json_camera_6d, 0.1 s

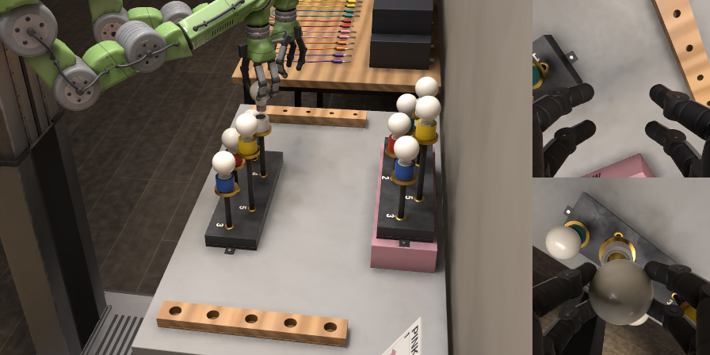R -14 -225 1813, 4 83 55, 46 47 -75, 39, tips 18 -28 146, 18 27 146, -18 27 146, -18 -28 146. L 60 -315 2032, 3 83 55, 65 -44 62, 46, tips 19 31 147, 18 -31 146, -18 -31 146, -18 31 147. Base. Camera 1121, -4 -83 -56
{"right": {"position": [-0.014, -0.225, 1.813], "rotation": [0.886, -0.284, 0.367, 0.463, 0.474, -0.749], "gripper": 0.039, "thumb": [0.018, -0.028, 0.146], "index": [0.018, 0.027, 0.146], "middle": [-0.018, 0.027, 0.146], "ring": [-0.018, -0.028, 0.146]}, "left": {"position": [0.060, -0.315, 2.032], "rotation": [-0.759, -0.339, 0.556, 0.650, -0.441, 0.619], "gripper": 0.046, "thumb": [0.019, 0.031, 0.147], "index": [0.018, -0.031, 0.146], "middle": [-0.018, -0.031, 0.146], "ring": [-0.018, 0.031, 0.147]}, "base": [0.000, 0.000, 0.000]}

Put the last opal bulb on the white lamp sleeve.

{"right": {"position": [-0.017, -0.218, 1.822], "rotation": [0.869, -0.302, 0.392, 0.494, 0.471, -0.731], "gripper": 0.025, "thumb": [0.018, -0.020, 0.144], "index": [0.018, 0.015, 0.143], "middle": [-0.018, 0.016, 0.143], "ring": [-0.018, -0.016, 0.143]}, "left": {"position": [0.060, -0.314, 2.031], "rotation": [-0.759, -0.339, 0.556, 0.650, -0.441, 0.619], "gripper": 0.046, "thumb": [0.019, 0.031, 0.147], "index": [0.018, -0.031, 0.146], "middle": [-0.018, -0.030, 0.146], "ring": [-0.018, 0.031, 0.147]}, "base": [0.000, 0.000, 0.000]}
